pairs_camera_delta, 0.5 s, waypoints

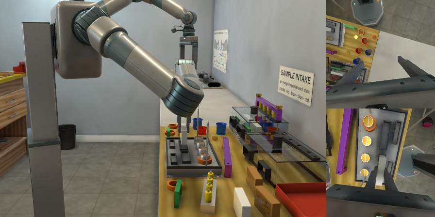R 87 89 1318, -1 98 22, -100 -1 0, 23. L 136 -229 1717, 0 97 22, -40 -21 89, 128. Base. Camera 483, 0 -98 -22

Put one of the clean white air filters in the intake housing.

R: position x=-2 y=+3 z=+2 rotation rx=+0.3 ry=-0.2 rz=-0.3 grip=-6 | L: position x=+0 y=+0 z=+0 rotation rx=+0.0 ry=+0.0 rz=-0.1
